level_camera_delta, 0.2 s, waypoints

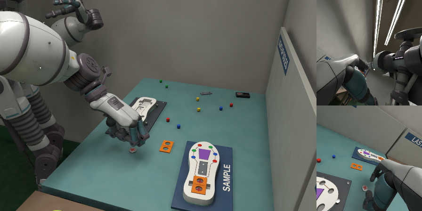R -84 491 657, 8 100 5, 85 -4 -53, 19, tips 24 31 134, 25 86 135, 9 55 93. L -437 180 1163, -78 -1 -63, -52 57 64, 119, tips 21 13 152, 30 -130 154, 6 -130 154. Base. Camera 525, 1 48 88, 100 -1 0

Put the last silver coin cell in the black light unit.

R497504496500500500501t500500500i500499500m500500500 L500500501501500500500 B500500500
